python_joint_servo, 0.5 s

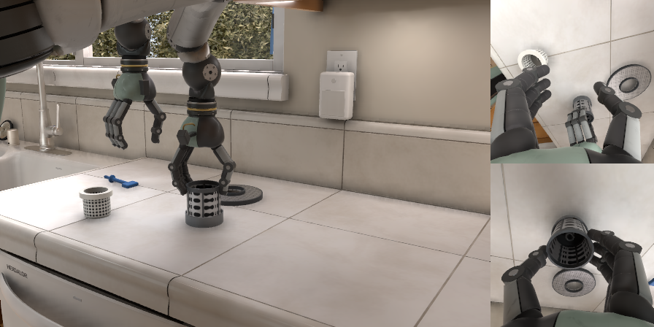R joints 106 -1 -118 72 -67 24 48, 582 29 78, -1 2 -100, -45 89 2, 66, tips 0 -46 145, 23 31 146, 0 38 147, -23 31 146. L joints 125 31 -129 97 -67 27 -39, 562 219 158, -1 0 -100, 98 -18 -1, 70, tips 0 44 145, 23 -43 147, 0 -43 147, -23 -43 147. Torso joints 822. Base. Camera -108 -717 357, 72 65 -22, 67 -74 0
right.servo_j([1.852, -0.025, -2.054, 1.254, -1.166, 0.424, 0.831])
right.gripper.move(0.066)
right.move_thumb(0.000, -0.046, 0.145)
right.move_index(0.023, 0.031, 0.146)
right.move_middle(0.000, 0.038, 0.147)
right.move_ring(-0.023, 0.031, 0.146)
left.servo_j([2.174, 0.534, -2.248, 1.694, -1.173, 0.468, -0.674])
left.gripper.move(0.070)
left.move_thumb(0.000, 0.044, 0.145)
left.move_index(0.023, -0.043, 0.147)
left.move_middle(0.000, -0.043, 0.147)
left.move_ring(-0.023, -0.043, 0.147)
torso.move(0.822)
base.move(0.000, 0.000, 0.000)

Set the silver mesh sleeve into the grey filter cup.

right.servo_j([1.848, -0.024, -2.056, 1.252, -1.163, 0.421, 0.829])
right.gripper.move(0.112)
right.move_thumb(0.000, -0.075, 0.141)
right.move_index(0.023, 0.068, 0.146)
right.move_middle(0.000, 0.074, 0.143)
right.move_ring(-0.023, 0.066, 0.145)
left.servo_j([2.173, 0.533, -2.248, 1.693, -1.173, 0.469, -0.674])
left.move_thumb(0.000, 0.045, 0.145)
